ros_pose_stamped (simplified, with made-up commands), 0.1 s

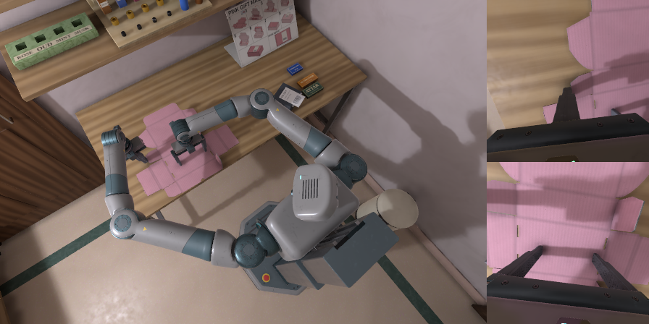R 599 170 15, 0 0 -100, -7 -100 0, 127. L 714 364 27, -1 -15 -99, -7 -99 15, 0. Base. Camera 41 302 1205, 30 -24 -92, -61 -79 1
right_pose: {position: {x: 0.5989, y: 0.1696, z: 0.0147}, orientation: {x: 0.999, y: -0.037, z: 0.002, w: 0.000}}
right_gripper: {position: 0.1271}
left_pose: {position: {x: 0.7138, y: 0.3645, z: 0.0269}, orientation: {x: 0.997, y: -0.036, z: -0.004, w: 0.075}}
left_gripper: {position: 0.0000}
base: {forward: 0.0000, left: 0.0000, turn_left: 0.000}

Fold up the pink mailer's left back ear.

right_pose: {position: {x: 0.5991, y: 0.1694, z: 0.0000}, orientation: {x: 0.999, y: -0.037, z: 0.002, w: 0.001}}
right_gripper: {position: 0.1280}
left_pose: {position: {x: 0.7148, y: 0.3564, z: 0.0361}, orientation: {x: 0.988, y: -0.036, z: -0.004, w: 0.150}}
base: {forward: 0.0000, left: 0.0001, turn_left: 0.000}
